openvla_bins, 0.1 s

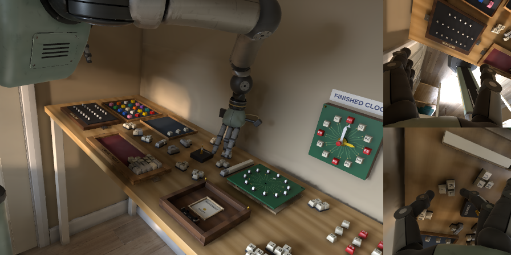R 139 68 1052, -12 93 35, -44 27 -86, 49, tips 0 -34 145, 23 102 129, 0 32 147, -23 100 131. L -459 -285 1136, -12 91 39, 87 29 -41, 126, tips 0 76 145, 23 -74 147, 0 -74 147, -23 -74 147. Base. Camera 1317, 12 -91 -39

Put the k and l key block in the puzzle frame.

127 132 130 128 128 128 60 128 129 128 128 128 128 128 126 128 128 128 128 128 128 128 128 128 128 255 128 128 128 128 128 128 128 128 128 128 128 128 128 128 128
